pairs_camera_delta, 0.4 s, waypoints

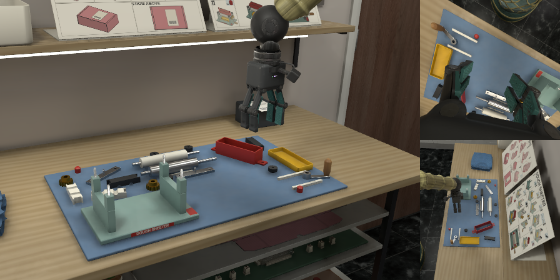R 129 -47 1133, -3 93 36, -77 21 -60, 77. Base. Camera 562, 3 -93 -37

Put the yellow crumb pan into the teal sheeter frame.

position x=+66 y=+32 z=+125 rotation rx=+0.1 ry=+6.0 rz=+1.9 grip=-3
